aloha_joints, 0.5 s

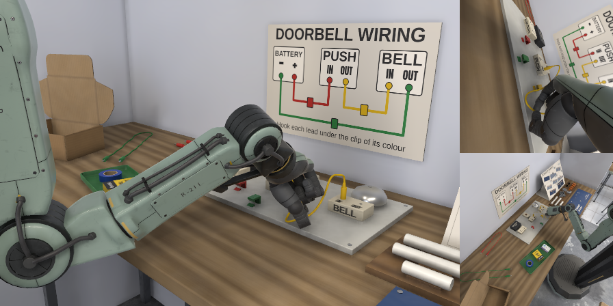R joints 30 -4 123 24 -76 -67, 526 -170 24, 30 -37 -88, 85 52 7, 0, tips 23 46 129, 26 62 131, 8 54 75, -13 52 67. Torso joints 641. Camera -110 -547 377, 71 65 -29, 67 -74 0
[0.531, -0.073, 2.144, 0.423, -1.325, -1.176, 0.00, 0.023, 0.046, 0.129, 0.026, 0.062, 0.131, 0.008, 0.054, 0.075, -0.013, 0.052, 0.067, 0.641]

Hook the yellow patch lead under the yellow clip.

[0.188, -0.043, 2.107, -0.233, -1.300, -0.423, 0.00, 0.023, 0.052, 0.126, 0.027, 0.055, 0.127, 0.008, 0.053, 0.076, -0.013, 0.051, 0.067, 0.641]
